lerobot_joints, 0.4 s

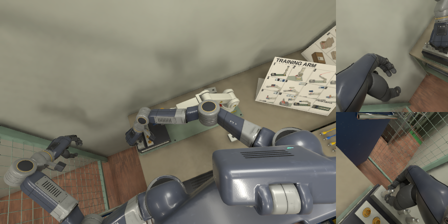R joints -35 76 -79 30 102 -57 -51, 396 331 149, 0 1 -100, -27 96 1, 4, tips 16 33 124, 16 57 126, 6 45 63, -10 43 56, -22 42 51. L joints 90 87 -59 66 103 -92 -46, 403 563 363, 0 0 -100, -91 42 0, 34, tips 15 -22 124, 24 -71 125, 6 -71 125, -10 -40 66, -21 -39 60. Torso joints 597. Base. Camera 96 128 1065, 41 -2 -91, -33 -94 -13
{"right_j1.pos": -35.4, "right_j2.pos": 76.4, "right_j3.pos": -78.5, "right_j4.pos": 29.7, "right_j5.pos": 101.9, "right_j6.pos": -56.8, "right_j7.pos": -51.0, "right_grip.pos": 4, "right_thumb_x.pos": 16.1, "right_thumb_y.pos": 32.6, "right_thumb_z.pos": 124.2, "right_index_x.pos": 15.8, "right_index_y.pos": 57.4, "right_index_z.pos": 125.8, "right_middle_x.pos": 6.4, "right_middle_y.pos": 45.3, "right_middle_z.pos": 62.5, "right_ring_x.pos": -10.5, "right_ring_y.pos": 43.2, "right_ring_z.pos": 55.6, "right_little_x.pos": -21.9, "right_little_y.pos": 41.6, "right_little_z.pos": 51.0, "left_j1.pos": 90.3, "left_j2.pos": 87.3, "left_j3.pos": -59.4, "left_j4.pos": 66.0, "left_j5.pos": 102.7, "left_j6.pos": -92.1, "left_j7.pos": -46.5, "left_grip.pos": 35, "left_thumb_x.pos": 15.5, "left_thumb_y.pos": -22.3, "left_thumb_z.pos": 124.5, "left_index_x.pos": 23.7, "left_index_y.pos": -70.9, "left_index_z.pos": 125.2, "left_middle_x.pos": 6.1, "left_middle_y.pos": -71.0, "left_middle_z.pos": 125.0, "left_ring_x.pos": -9.7, "left_ring_y.pos": -40.4, "left_ring_z.pos": 66.1, "left_little_x.pos": -21.0, "left_little_y.pos": -39.3, "left_little_z.pos": 59.6, "t1.pos": 597.4, "forward.pos": 0.0, "left.pos": 0.0, "turn_left.pos": 0.0}

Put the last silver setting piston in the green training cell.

{"right_j1.pos": -36.1, "right_j2.pos": 75.5, "right_j3.pos": -78.1, "right_j4.pos": 28.3, "right_j5.pos": 101.8, "right_j6.pos": -56.3, "right_j7.pos": -52.2, "right_grip.pos": 0, "right_thumb_x.pos": 15.5, "right_thumb_y.pos": 43.7, "right_thumb_z.pos": 121.2, "right_index_x.pos": 17.8, "right_index_y.pos": 45.4, "right_index_z.pos": 121.8, "right_middle_x.pos": 6.3, "right_middle_y.pos": 45.2, "right_middle_z.pos": 63.2, "right_ring_x.pos": -10.7, "right_ring_y.pos": 43.6, "right_ring_z.pos": 55.4, "right_little_x.pos": -21.4, "right_little_y.pos": 41.6, "right_little_z.pos": 50.9, "left_j1.pos": 90.3, "left_j2.pos": 87.3, "left_j3.pos": -59.4, "left_j4.pos": 66.0, "left_j5.pos": 102.7, "left_j6.pos": -92.1, "left_j7.pos": -46.5, "left_grip.pos": 35, "left_thumb_x.pos": 15.3, "left_thumb_y.pos": -22.2, "left_thumb_z.pos": 124.1, "left_index_x.pos": 23.6, "left_index_y.pos": -70.9, "left_index_z.pos": 125.2, "left_middle_x.pos": 6.1, "left_middle_y.pos": -70.5, "left_middle_z.pos": 124.9, "left_ring_x.pos": -9.8, "left_ring_y.pos": -40.4, "left_ring_z.pos": 66.1, "left_little_x.pos": -20.8, "left_little_y.pos": -39.3, "left_little_z.pos": 59.7, "t1.pos": 597.4, "forward.pos": 0.0, "left.pos": 0.0, "turn_left.pos": 0.0}
